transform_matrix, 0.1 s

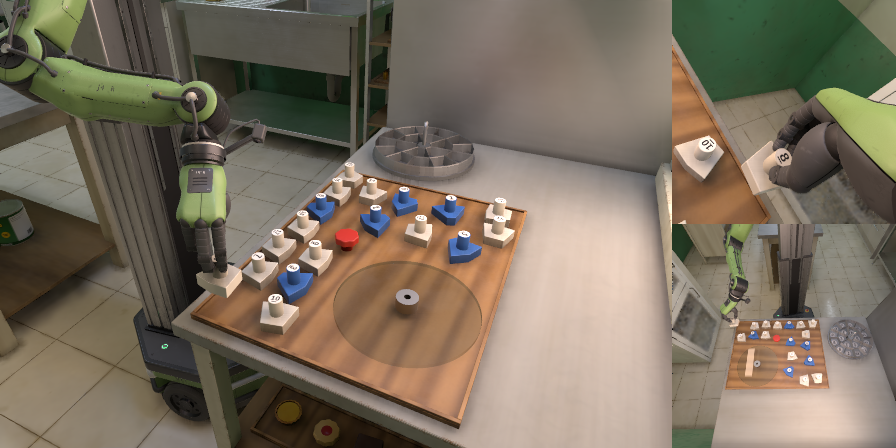R 381 -498 134, 1 -9 -100, 35 -93 9, 15, tips 15 32 124, 23 63 126, 6 62 125, -10 41 57. Base. Camera 710 -982 568, -24 80 -56, 96 28 -1
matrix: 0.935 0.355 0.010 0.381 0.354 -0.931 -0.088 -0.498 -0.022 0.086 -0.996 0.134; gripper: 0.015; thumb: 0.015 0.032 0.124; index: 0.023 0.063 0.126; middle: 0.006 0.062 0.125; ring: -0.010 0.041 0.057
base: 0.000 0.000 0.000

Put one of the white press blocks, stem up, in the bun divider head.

matrix: 0.975 0.222 -0.003 0.387 0.221 -0.971 -0.088 -0.520 -0.022 0.085 -0.996 0.135; gripper: 0.000; thumb: 0.016 0.044 0.120; index: 0.023 0.056 0.124; middle: 0.006 0.056 0.122; ring: -0.010 0.042 0.056
